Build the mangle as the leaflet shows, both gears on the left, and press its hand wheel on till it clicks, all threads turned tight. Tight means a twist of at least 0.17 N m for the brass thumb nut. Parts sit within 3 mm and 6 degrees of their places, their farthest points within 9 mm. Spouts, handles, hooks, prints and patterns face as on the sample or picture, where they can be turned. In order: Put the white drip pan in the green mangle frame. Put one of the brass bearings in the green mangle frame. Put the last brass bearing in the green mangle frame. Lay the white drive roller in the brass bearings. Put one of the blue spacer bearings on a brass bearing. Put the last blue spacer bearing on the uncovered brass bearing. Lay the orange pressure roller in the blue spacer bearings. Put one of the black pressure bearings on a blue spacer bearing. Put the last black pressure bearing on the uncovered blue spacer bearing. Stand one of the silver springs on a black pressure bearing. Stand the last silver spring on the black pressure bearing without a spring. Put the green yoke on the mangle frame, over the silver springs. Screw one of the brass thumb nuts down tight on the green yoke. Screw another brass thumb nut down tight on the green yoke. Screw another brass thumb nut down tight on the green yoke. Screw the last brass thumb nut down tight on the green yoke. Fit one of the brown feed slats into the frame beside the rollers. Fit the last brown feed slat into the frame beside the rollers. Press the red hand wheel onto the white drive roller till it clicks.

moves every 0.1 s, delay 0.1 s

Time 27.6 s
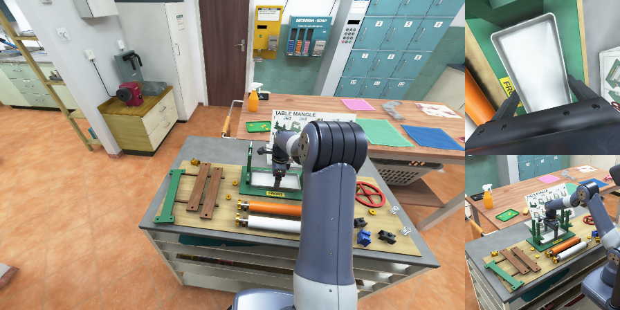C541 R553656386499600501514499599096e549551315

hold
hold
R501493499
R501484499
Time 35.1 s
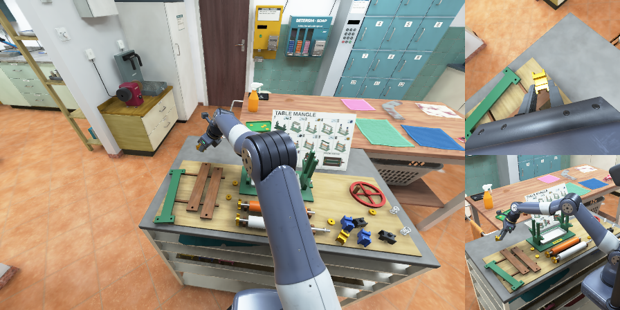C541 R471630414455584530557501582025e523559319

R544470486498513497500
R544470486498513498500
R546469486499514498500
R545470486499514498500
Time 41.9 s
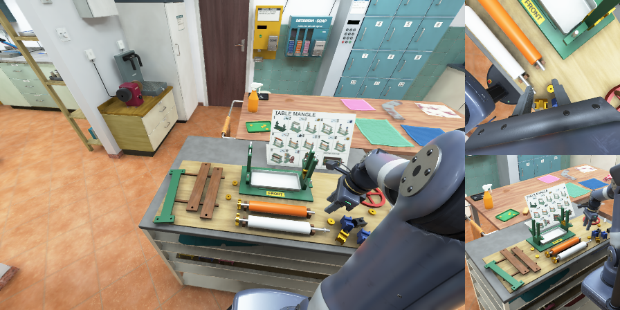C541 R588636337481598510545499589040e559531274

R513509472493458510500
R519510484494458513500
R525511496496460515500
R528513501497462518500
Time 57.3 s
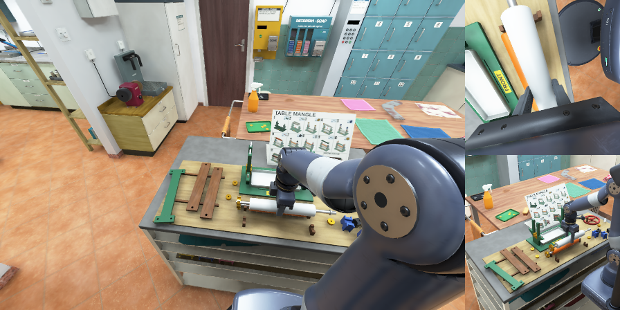C541 R545636340500600500485500401039e545529271

R506457535
R506457536
R505459538
R505463541
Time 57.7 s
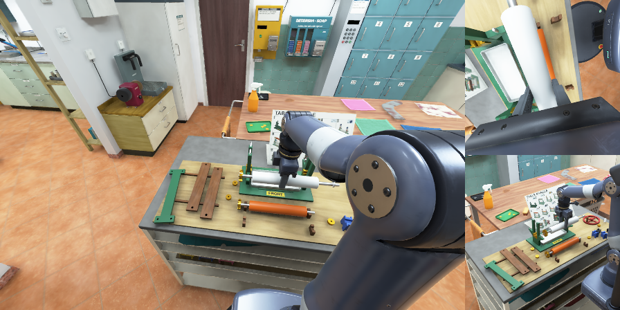C541 R547618356500600500485500401039e545530275

R506469545
R507474548
R507478548
R506484543
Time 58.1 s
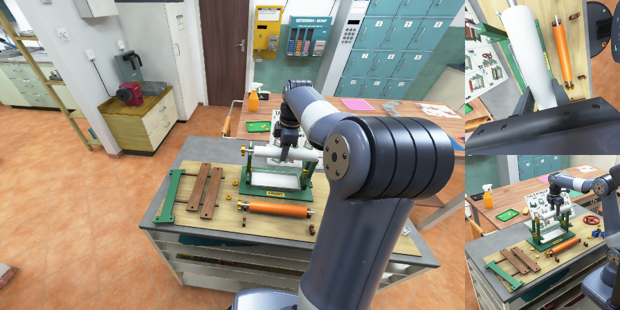C541 R550606376500600500485500401039e546535289

R504498528
R502510513
R501508503
hold
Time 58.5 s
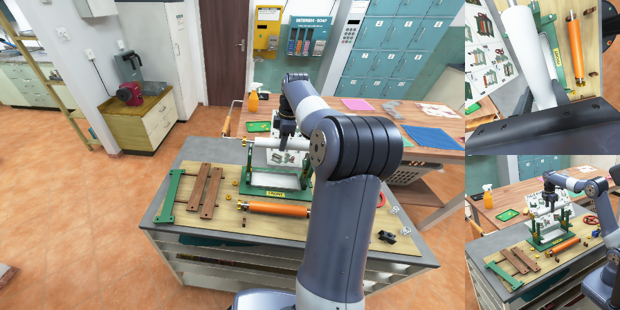C541 R551607386500600500485500401039e547541301

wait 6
R501497498
hold
hold
hold
R500503498
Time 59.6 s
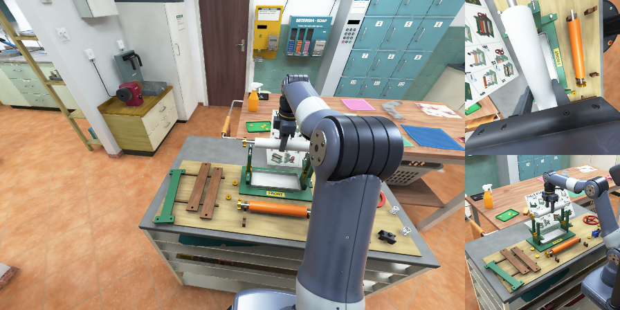C541 R551607386500600500485500401039e547541302

R500510498
R500516498
R500520498
R500523498
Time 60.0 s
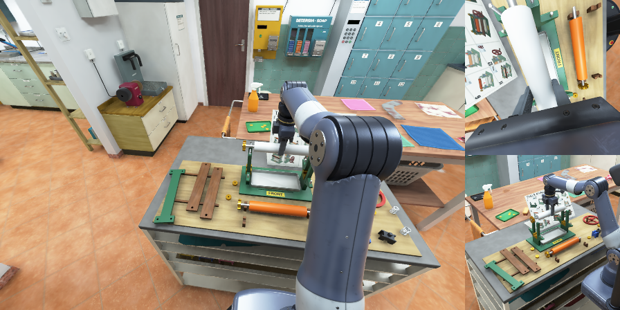C541 R551613386500600500485500401039e547541302

R501524499
R501527499
R501529499
R500529499
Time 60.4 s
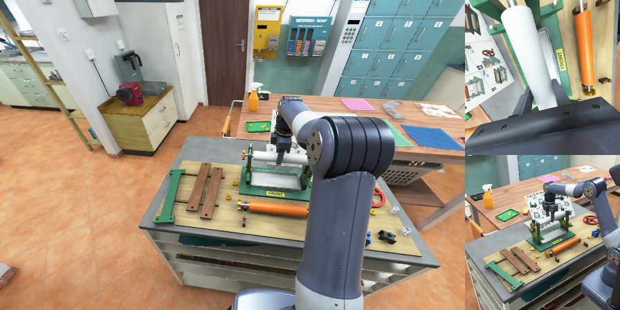C541 R551626386500600500485500401039e547543304

R500526499
R500520498
R501513498
R501509499
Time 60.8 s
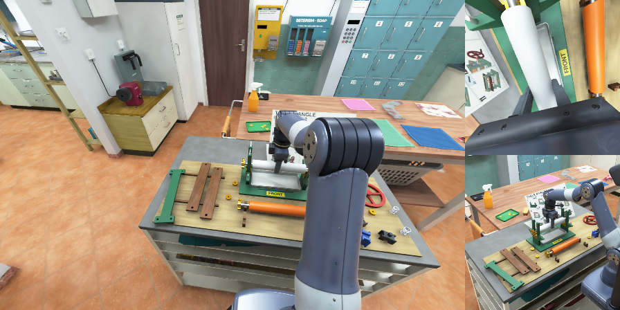C541 R551637386500600500485500401039e548545307

R501508499
R500507499
R500506499
R500503499
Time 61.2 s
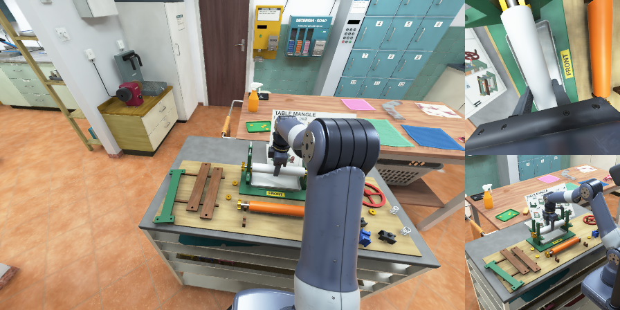C541 R551642386500600500485500401039e548546309

hold
hold
R501500499500500500510
R501500499500500500509
hold
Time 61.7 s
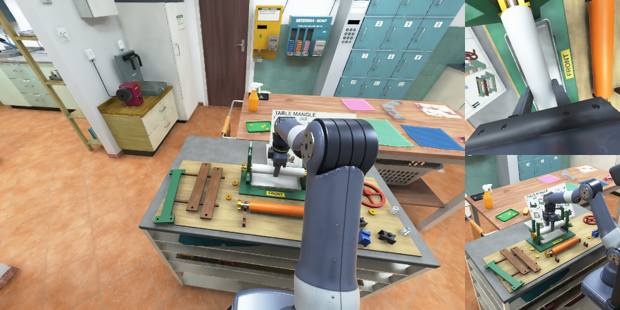C541 R551642386500600500485500401042e548547310

hold
R500494498
R500485498
R500475499
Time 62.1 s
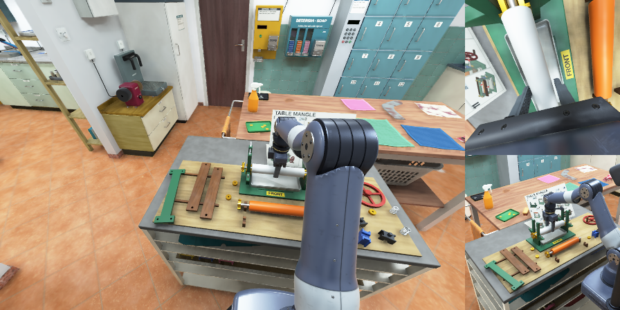C541 R551642386500600500485500401048e548547310

R501468498
R505470491499505501492
R512477480497513502500
R520488468495519502500
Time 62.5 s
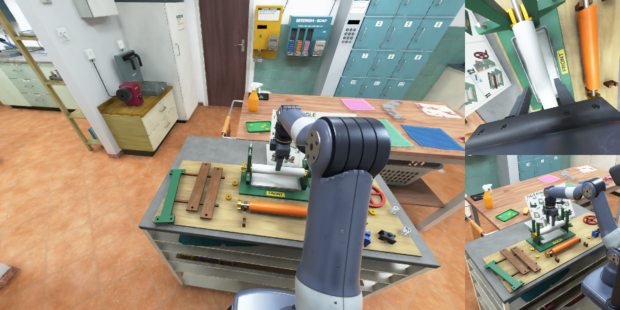C541 R552630385499600500482500402048e548543305

R526498459493525502500
R528505455492527502500
R528506455492528501500
R528506454492528500500
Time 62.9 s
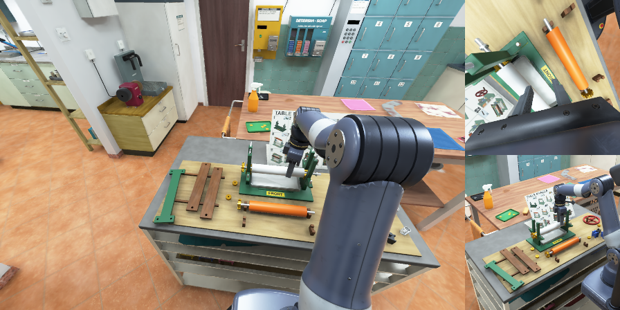C541 R562628369494600492450490414040e552538296

R528506454491528499500
R529506454490528499500
R528506455490528498500
R530506457490528497500
